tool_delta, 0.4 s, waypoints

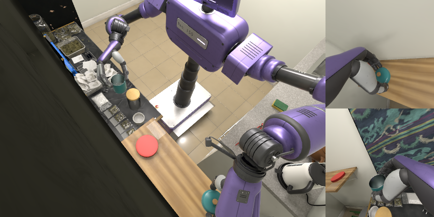R -218 916 639, 41 58 -70, -84 -6 -54, 78, tips 26 29 218, 36 134 219, 7 133 219, -22 127 213, -48 131 192. L 251 777 -17, 0 100 0, 20 0 98, 81, tips 26 -28 218, 37 -136 219, 7 -136 219, -22 -129 213, -48 -133 191. Camera 1290, 6 89 45, 100 -6 0

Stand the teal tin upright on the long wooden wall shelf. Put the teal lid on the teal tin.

R640512551503502497485t502528496i499483497m500491498r500500500l500500500 L500500500499500500485t501473496i499517498m500510498r500500500l500500500
